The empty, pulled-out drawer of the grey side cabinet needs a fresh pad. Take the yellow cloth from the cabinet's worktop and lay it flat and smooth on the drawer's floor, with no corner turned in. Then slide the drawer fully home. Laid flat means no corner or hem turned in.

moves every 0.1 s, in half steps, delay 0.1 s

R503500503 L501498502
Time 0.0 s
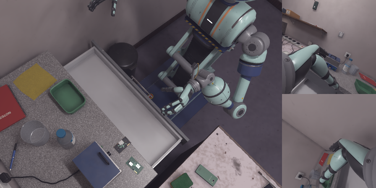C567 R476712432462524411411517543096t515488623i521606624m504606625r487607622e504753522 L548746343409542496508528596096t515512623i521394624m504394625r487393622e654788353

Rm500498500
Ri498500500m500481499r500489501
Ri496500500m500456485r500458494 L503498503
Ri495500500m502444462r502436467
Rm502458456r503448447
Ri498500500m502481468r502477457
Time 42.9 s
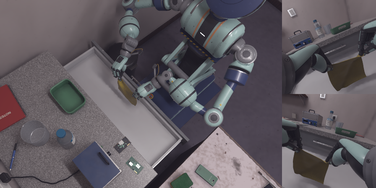C567 R500813398506586449431466436000t505546622i518545623m506545563r490543555e513795522 L520813375459591497569534564000t516460625i517447626m506455562r490457555e621784338

R502550506 L504550505502500499500
R498550504503500500500 L500550500503500497500
R492546497502500499500 L493544492e501512507
R483538486503500497500 L484536485502498499500e495504507
R475530480 L476528475502498499500e491500505
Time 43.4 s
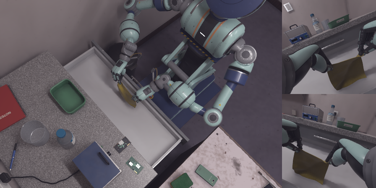C567 R499825397507586450430468436000t505546622i518545623m506545563r490543555e516799522 L520825375460592498570532564000t516460625i517447626m506455562r490457555e623789340

R470526478503500500500 L472526474
R472526479503500500500 L472526474502500499500
R470524478503502500500 L474524475502500499500
R473524478504502499500 L475524474502500499500
R473528478503500497500 L476526475503500500500
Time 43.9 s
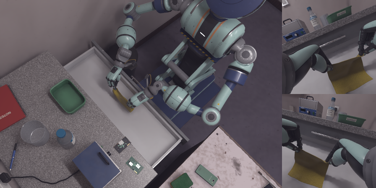C567 R492833391508587452430471435000t505546622i518545623m506545563r490543555e516801515 L513833368462593499570529565000t516460625i517447626m506455562r490457555e621789342

R473528478 L476528475503500500500
R473528481503500500500 L476530475502500499500
R475530480503500500500e488498455 L476530475502498499500e476498512
R473530481e489498454 L478530477503498497500e475498514
R473530481502500499500 L478530477
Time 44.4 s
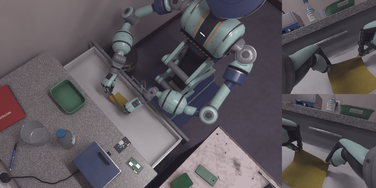C567 R485841385510588453430473434000t505546622i518545623m506545563r490543555e514802507 L506840362463593501571527565000t516460625i517447626m506455562r490457555e618790344

R475530480504500499500 L476530475502500499500
R476530481 L476530475502500499500
R475528480503502500500 L478530474
R473530481503502497500 L478530477502500499500
R473528481 L478530477502500499500
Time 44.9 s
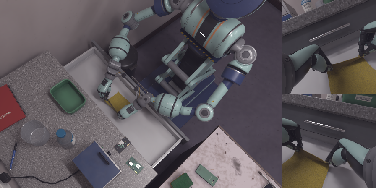C567 R479849379512588455429476434000t505546622i518545623m506545563r490543555e513803499 L500849356465594503571524566000t516460625i517447626m506455562r490457555e614791347

R479524484503500500500 L480526480502500499500
R482520489503500500500 L486522483502498499500
R489510493 L494510490
hold
hold
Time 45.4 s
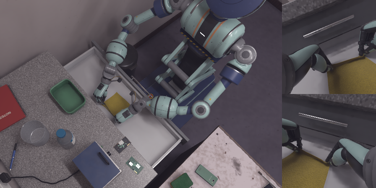C567 R474854375513589456428477434000t505546622i518545623m506545563r490543555e513802491 L495854352466594504572523566000t516460625i517447626m506455562r490457555e609792351

L503500500
hold
hold
R497498503 L502498496t500483494i503517493
R494498500500500503500t510504499i500498499m500500502r500499503 L499498493498500501500t500491496i502510496m500501503r500501502
R492498497498500504500t510490501i498513502m500499504r500499505 L497498490497500503500t499505499i499495499m500502507r500501505
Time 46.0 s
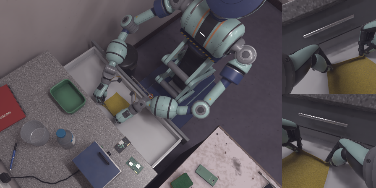C567 R474854374513589456428477434000t505546622i518545623m506545563r490543555e513802491 L495854352466594504572523566000t516460625i517447626m506455562r490457555e609792351

R490500498498500504500t508480502i497523502m500499507r500496507 L497500490495500504500t499515500i499485500m500500508r500502509
R490498498497500505500t511479502i497526502m500500506r500497507 L496500493497500505500t498516500i498483499m500499507r500502508
R496496495t508483501i498520501m500500503r500499506 L495498497498500504500m500500505r500501505
R498496494498500504500t502494500i499507500m500500502 L495498497497500503500t500505500i499495500m500501504r500500502
R495496494495498504500t500499500i499500500m500500502 L495496497495500504500m500500502r500500501e480496514
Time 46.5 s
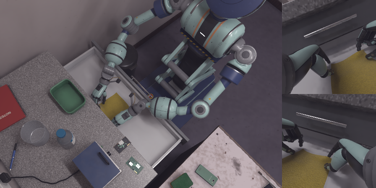C567 R471854373510588454429474435017t515525624i515569625m506544570r490539564e513803489 L493854349464593502571526565016t515475625i515431625m506456572r490460565e609792352

R496496495495498504500i500498500m500500502 L496498495497500505500m500500501
R495494497497500505500i500498500m500500502 L496494493497500505500i500501500
R499486498497500505500m500500502 L500488494497500505500
R498478501492500507500m500500502 L502476496492500507500
R502470506491500508500 L506470500491500508500
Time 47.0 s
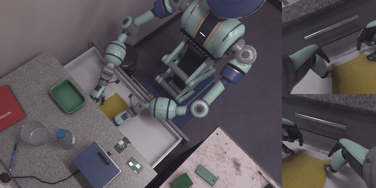C567 R469853371507587451431469435018t516524624i515570625m506544572r490540566e513803488 L491853347460592499570531564017t515476625i515430626m506456574r490460566e608792352

R508468509492500509500m500500501 L511468507492500509500
R516470513492500509500m500500501 L515470511492500509500
R516476513492500507500 L515474511491500508500
R513486510495500504500 L509484511
hold
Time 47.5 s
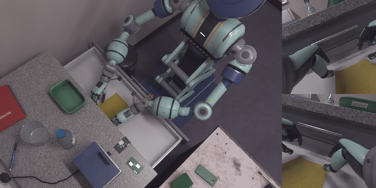C567 R470846373500583445433459438018t516524624i515570625m506544574r490540566e516806493 L493846348453588492567541562017t515476625i515430626m506457574r490460566e613794350

R504498502
L503498500
hold
hold
R506498500
hold
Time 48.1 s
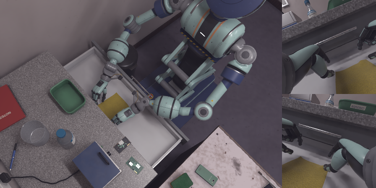C567 R470845374500583444434458438018t516524624i515570625m506544574r490540566e516806494 L494845348453588491567542561017t515476625i515430626m506457574r490460566e613794350

hold
hold
R509490511496506498500t499503500i500497500 L512484511498500504500t500503500i500497500
R517478523493512495500t499505500i500495500 L521468521497500505500t500506500i500494500e506498492
R526470536489518491500 L526456530494500505500t500509500i500491500e509494489
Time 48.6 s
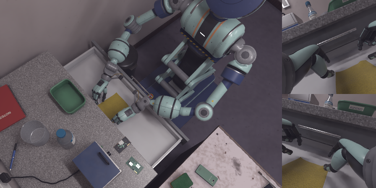C567 R471844375499582443431458441016t515525624i515569625m506544574r490540566e517807495 L495844349451587491566543561019t515477625i515429626m506456574r490460566e614794349

R528462545487522490500t500503499i500497499 L526446533492500507500t500511500i500489500e509494489
R527464553485524489500t501511497i501488497m500500498r500500498 L526440530494500508500t500510500i500491500e509494489
R528466557484526487500t500499500i499500500m500500501r500501500 L524434525492500509500e508490488
R529470565484528487500t501507498i501493498m500500499r500500499 L518422518491500511500e504484486
R531474573481532487500t500495502i499505502m500500501r500500501 L517416517489500509500e501482486
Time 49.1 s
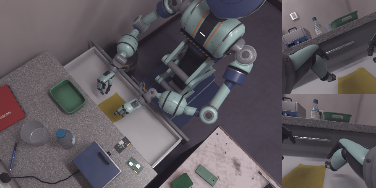C567 R478835387494575434417459462005t515532623i516561624m506544574r490540565e531818505 L501829356446583485563552558039t515490625i515416626m506456574r490460566e619792345

R532476578481532487500t500502500i500497500 L516412513491500508500e498478486
R532478578483530486500t501509498i502491498m500500498r500500498 L515414511492500509500e498476486
R532480578483530486500t500498501i500503501m500500501r500500501 L513414510492500509500e497476487
R531482576483532486500i499506501m500500501r500500501 L513414512491500511500e495476488
R532482578480532486500t499492502 L515412511491500511500e495474488
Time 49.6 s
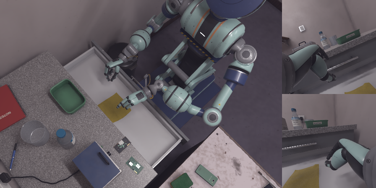C567 R485829407483565426406467493001t516535623i516558625m506544573r490540565e556827514 L504806359439576479558561554039t515491625i515416626m506456574r490460566e621786340

R532480578480532486500 L515414511489500509500e494472490
R535482578483532486500e585504506 L513420510491500508500e492474491
R535486575483530486500e567496516 L511430509494500508500e493478492
R538494572483530486500e562492523 L508446506495500507500e493484495
R544500570481532487500e565488523 L508464506495500504500
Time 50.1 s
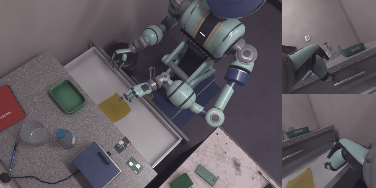C567 R493824427469555422405481524009t515529624i515563625m506544574r490540566e581828520 L507786360433569474553569549039t515491625i515416626m506456574r490460566e620779337

R550510568481532487500e569484522 L504482505
R553520562483530486500e569480519 L503492503
R546532550484526487500e556480513
R535546538487522490500e534484513
R521566521492514494500e494492518
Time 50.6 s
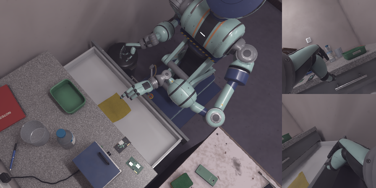C567 R504829443455548424413497550009t515529624i515563625m506544574r490540566e602822528 L508783361432568473552571548039t515491625i515416626m506456574r490460566e619778336

R505580506e459502522
R495580497e448510510
R491570492e452516496
R487546488e457520484
R483524483
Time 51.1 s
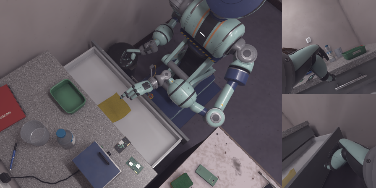C567 R504848443453547425415500553009t515529624i515563625m506544574r490540566e598820533 L507783361432568473552571548039t515491625i515416626m506456574r490460566e619778336

R488508489
hold
hold
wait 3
R498500501 L500500503
hold
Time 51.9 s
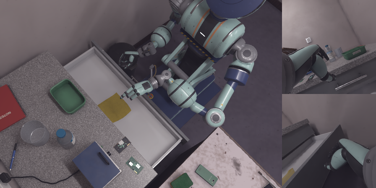C567 R502850441453547425415500553009t515529624i515563625m506544574r490540566e595822531 L507783361432568473552571548039t515491625i515416626m506456574r490460566e619778336

hold
hold
R491500492
R482500482
R474498475
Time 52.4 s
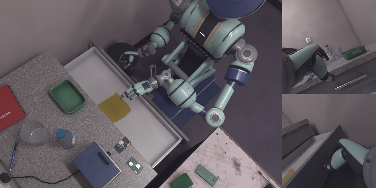C567 R501850441453547425415500553009t515529624i515563625m506544574r490540566e594823530 L507783361432568473552571548039t515491625i515416626m506456574r490460566e619778336

R472498474e454520468
R463498463e442522460
R451498452i500503501e433526447
R443498443e430528436
R439498441i499504501e429524432
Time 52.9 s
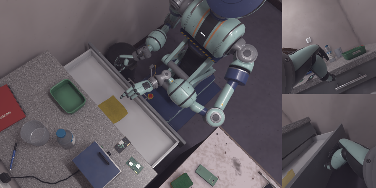C567 R492850433453547426416500554008t515529624i515562625m506544574r490540566e585827523 L507783361432568473552571548039t515491625i515416626m506456574r490460566e619778336

R439498441i499504501e427518431
R441498443e430514431
R441498443i499505501e433510428
R439498441e435506427
R439498441i499506501e436500426
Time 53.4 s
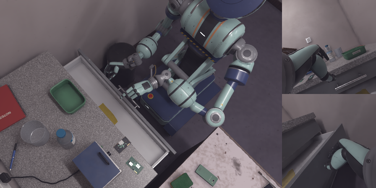C567 R477850418453547425416500554009t515529624i515562625m506544574r490540566e570831508 L507783361432568473552571548039t515491625i515416626m506456574r490460566e619778336

R439498444e435494427
R439498444e421486436
R440498446i499506501e419480440
R440498446e429480432
R440498446e441478425
